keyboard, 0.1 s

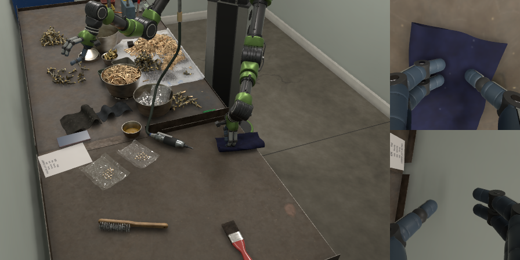R -522 884 1539, -56 39 -73, -24 -92 -31, 45, tips 0 -32 145, 12 31 146, -12 31 146. L 187 1265 1438, -9 99 -8, -28 5 96, 25, tips 0 21 146, 12 -21 147, -12 -21 147. Camera 1286, 2 64 77, 100 -2 0

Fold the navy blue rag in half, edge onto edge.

L> d1 s1 x9 thumb 0 -2 0 index 0 2 0 middle 0 2 0
